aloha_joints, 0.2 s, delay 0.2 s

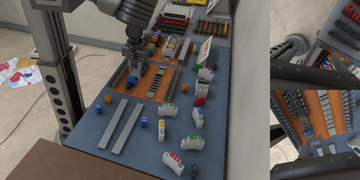R joints 80 18 -114 116 -69 -20 112, 383 -134 119, 1 0 -100, 97 -26 1, 35. L joints 98 79 -128 129 -65 -17 -126, 300 460 172, 0 0 -100, 99 14 0, 110. Torso joints 926. Base. Camera 558 -937 712, -16 73 -66, 98 22 1
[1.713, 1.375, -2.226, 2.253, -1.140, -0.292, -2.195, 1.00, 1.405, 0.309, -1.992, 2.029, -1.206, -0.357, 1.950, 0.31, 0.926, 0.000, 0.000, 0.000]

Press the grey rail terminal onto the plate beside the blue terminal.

[1.714, 1.375, -2.226, 2.254, -1.141, -0.291, -2.194, 1.00, 1.378, 0.262, -2.039, 2.054, -1.187, -0.395, 1.894, 0.21, 0.926, 0.000, 0.000, 0.000]
